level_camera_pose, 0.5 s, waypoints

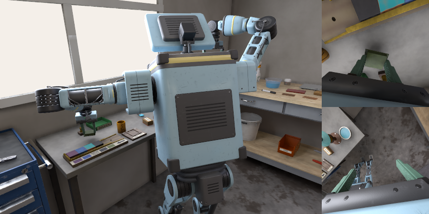R 333 169 1348, 0 100 0, 97 0 26, 110. L -435 526 1077, -3 99 14, -97 0 -24, 49. Base. Camera 584, -1 34 94, 100 3 0
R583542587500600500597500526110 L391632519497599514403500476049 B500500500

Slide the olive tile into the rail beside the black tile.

L414631516505599513406501533037
